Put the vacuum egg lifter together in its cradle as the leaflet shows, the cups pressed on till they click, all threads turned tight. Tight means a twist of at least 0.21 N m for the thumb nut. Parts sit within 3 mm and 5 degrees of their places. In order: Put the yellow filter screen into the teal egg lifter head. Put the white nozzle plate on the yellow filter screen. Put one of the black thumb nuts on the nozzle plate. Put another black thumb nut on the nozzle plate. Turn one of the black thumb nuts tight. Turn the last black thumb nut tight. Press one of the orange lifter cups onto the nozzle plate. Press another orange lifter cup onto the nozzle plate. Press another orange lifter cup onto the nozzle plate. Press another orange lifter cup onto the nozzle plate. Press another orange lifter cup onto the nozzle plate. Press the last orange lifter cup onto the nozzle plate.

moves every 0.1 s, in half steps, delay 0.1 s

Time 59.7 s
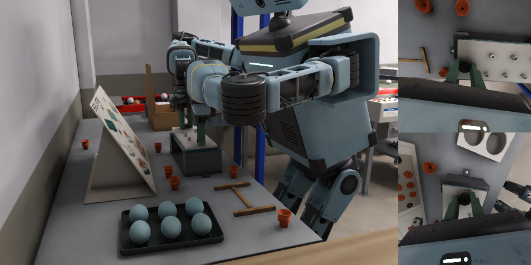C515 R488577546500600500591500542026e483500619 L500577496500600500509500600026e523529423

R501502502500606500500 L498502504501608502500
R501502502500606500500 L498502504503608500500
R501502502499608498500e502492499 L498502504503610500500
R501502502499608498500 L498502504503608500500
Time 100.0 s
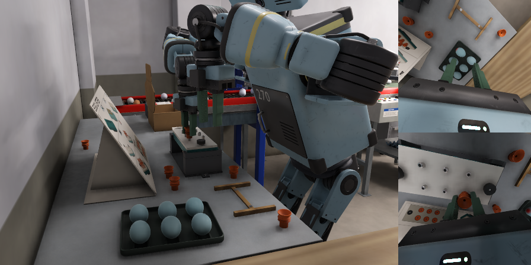C515 R492573509500600500562500421028e479498581 L505544430500600501562500421038e566513389

hold
R500502500
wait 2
R500512500
R500520500
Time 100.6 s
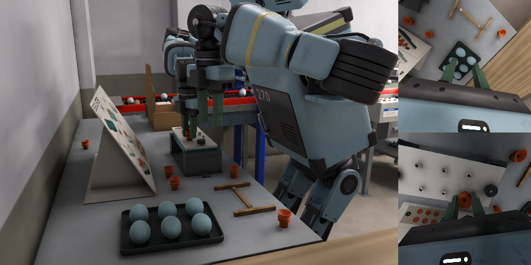C515 R492575509500600500562500421028e479498581 L505544430500600501562500421038e566513389

R500528500500498500500
R500534500
R500536500
R500534500502500499500
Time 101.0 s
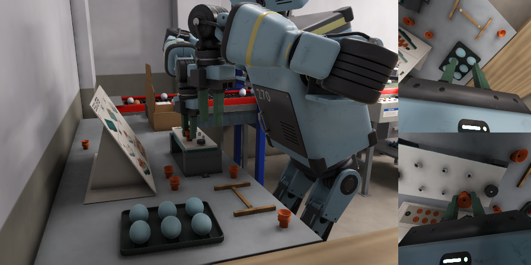C515 R491575509499600499562500422028e478499581 L506544430500600500562500421038e566513389

R500520500
R500504500
R500498500
R500494500
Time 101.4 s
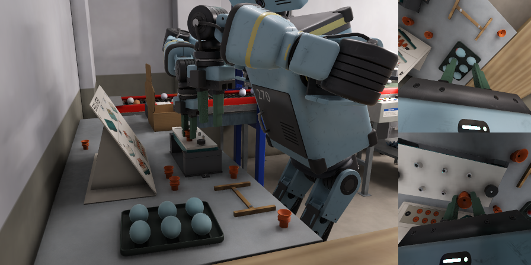C515 R491575509500600500562500422028e478499581 L505544429500600501562500421038e566513389

hold
hold
hold
hold
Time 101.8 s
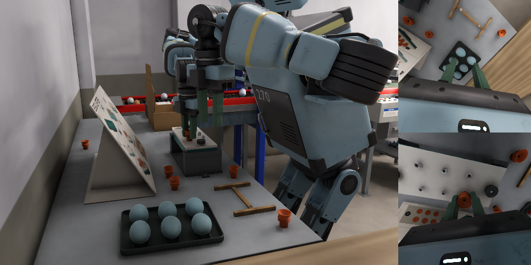C515 R491575509500600500562500422028e478499581 L505544430500600501562500421038e566513389

R500494500500500500510
hold
hold
hold
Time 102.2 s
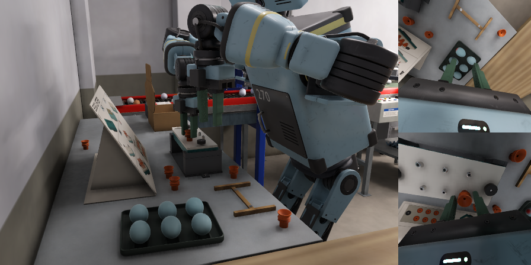C515 R491574509500600499562500422038e479498582 L505544430500600501562500421038e566513389

hold
hold
R500480500
R499458498
R490452490500496500500
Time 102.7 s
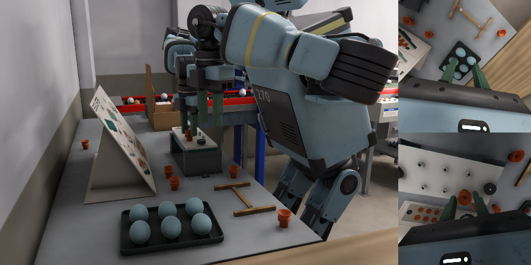C515 R491569508500600500562500422038e479496582 L505544430500600501562500421038e566513389

R480464477502492499506
R463496458502486499500
R452530441500482500500
R450550435501480502500
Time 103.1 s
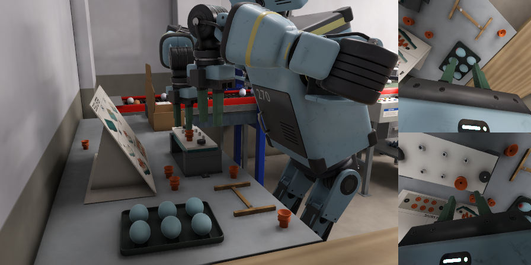C515 R486566502501600500568500427044e480496578 L505544430500600500562500421038e566513389

R453554435500480503500
R461556442498482501500
R469558453498484501500
R481552472498488501500e507530467
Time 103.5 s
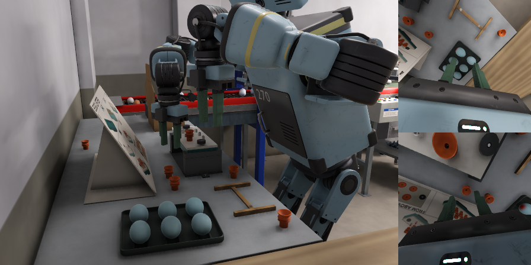C515 R476579488500600500578500438044e481508562 L505544429500600500562500421038e566513389

R493542488
R499526498500498500500
R500514500
R500506500
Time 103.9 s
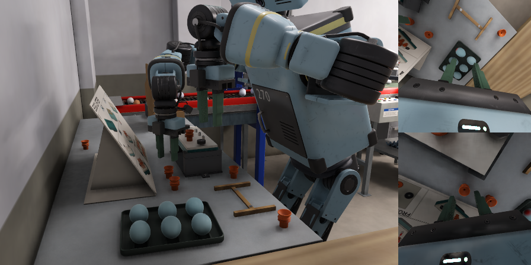C515 R475585486500600500580500440044e481511560 L505544430500600500562500421038e566513389

hold
hold
hold
R501516502
R501534502
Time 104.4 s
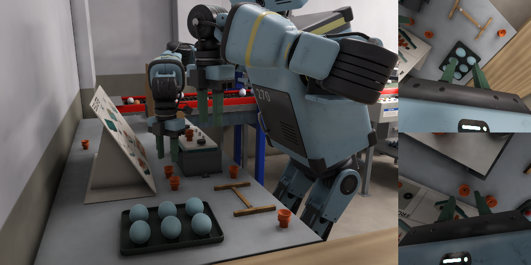C515 R475586486500600500580500440044e481512560 L505544430500600501562500421038e567513389

R501542502
R500538500
R500536500
R500530500
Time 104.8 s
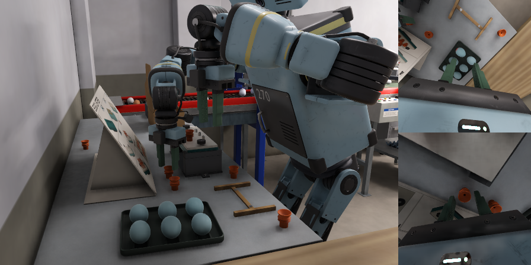C515 R475594487500600500580500440044e481516559 L505544430500600501562500421038e567513389

R500520500
hold
R500502500
hold
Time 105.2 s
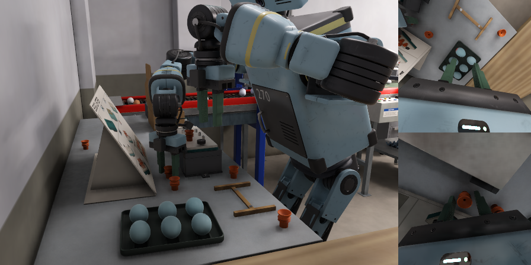C515 R475598487500600500580500440044e482519559 L505544430500600501562500421038e567513389

hold
R500500500500500500460
R500500500500500500460
R500500500500500500460
hold
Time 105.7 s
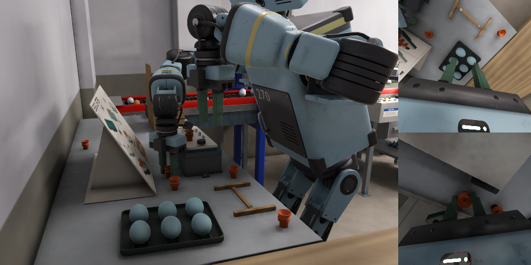C515 R475598487500600500580500440028e482519559 L505544430500600501562500421038e567513389

hold
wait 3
R500478500
R501454502500498500500
R499436508500494500500
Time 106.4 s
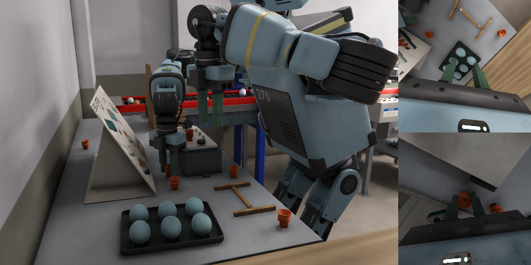C515 R475593487500600500580500441028e481516560 L505544429500600501562500421038e566513389

R498434524500488500500
R498434547500482500500
R496438568500478500500
R499440578500476500500
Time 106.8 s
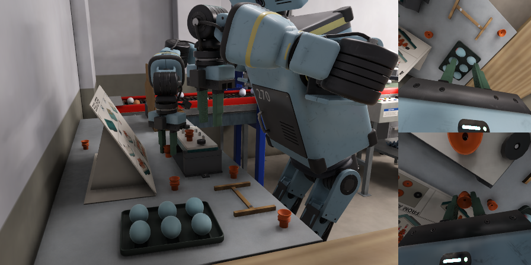C515 R475580496500600500587500451028e479507571 L505544429500600501562501421038e567513389

R506444584502474499500
R513446583502474499500e498458584
R516448581502476499500
R520448583502476499500
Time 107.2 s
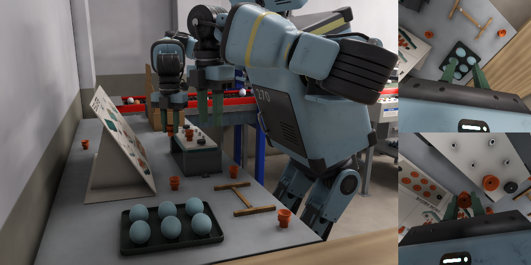C515 R477568514500600500595500468028e478498589 L505544430500600501562500421038e566513389

R527452582502476499500
R535466576502476499500
R538484567502478499500
R526510541502486499500
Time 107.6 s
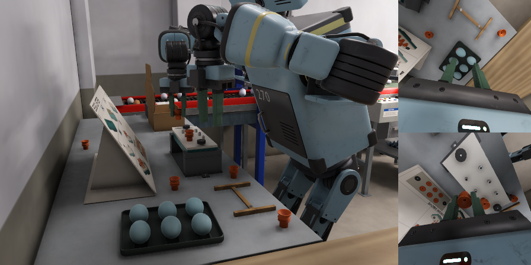C515 R484560530500600500599500485028e481495606 L505544430500600501562501421038e566513389

R510528517502494499500
R502526503
R502514499500498500500
hold
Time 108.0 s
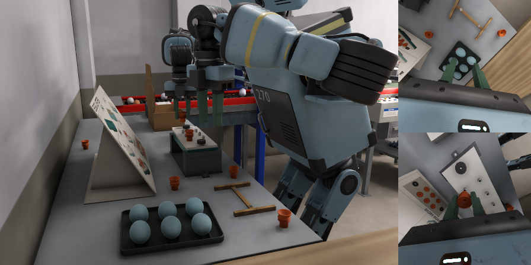C515 R486564532501600501599500488028e480497607 L505544429500600501562500421038e566513389

R500502500
hold
hold
R500516497
R500532497
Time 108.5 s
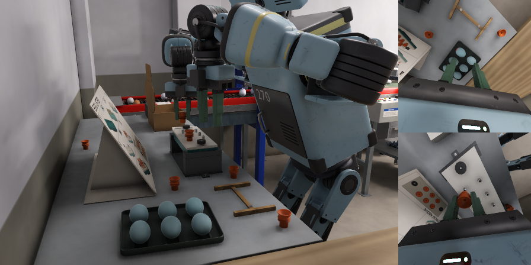C515 R486565532500600500599500489028e480497607 L505544430500600501562500421038e566513389

R500534497
R500526500e498506494
R500522500
R500520500
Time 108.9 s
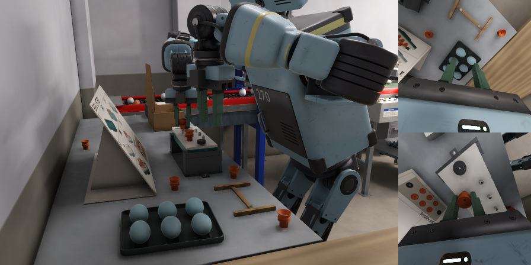C515 R486572532500600501599500489028e479500606 L505544430500600501562500421038e566513389

R500520500
R500516500
R502510499
hold
